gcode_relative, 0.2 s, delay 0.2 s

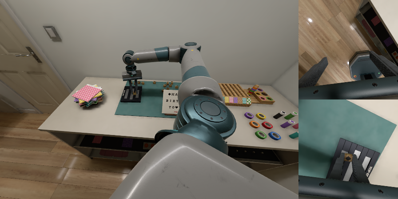R 525 -476 78, -6 5 -100, 69 73 0, 23. L 579 218 263, 0 0 -100, 0 -100 0, 128. Base. Head -55 46. Camera 101 -67 591, 40 -57 -72, -82 -57 0

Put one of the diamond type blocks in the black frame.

T1 G91 G1 X12.3 Y8.8 Z-6.4 A0.0 B0.0 C-2.4 S18.6
